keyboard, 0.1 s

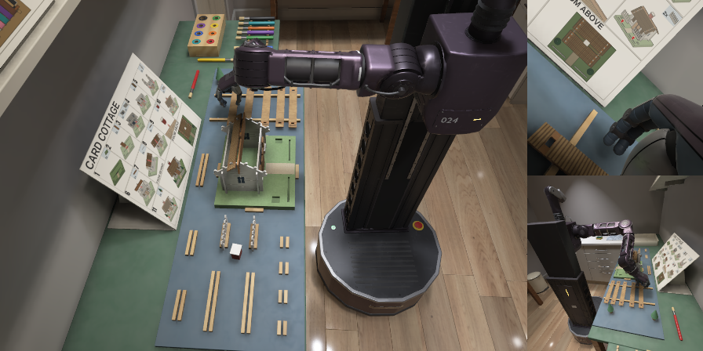R -144 812 915, 2 100 0, -100 2 5, 29, tips 12 18 105, 20 61 106, 6 60 106, -8 34 55, -18 33 50. Base. Camera 877, -4 80 60, 100 5 0

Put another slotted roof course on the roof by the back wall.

> f5 w2
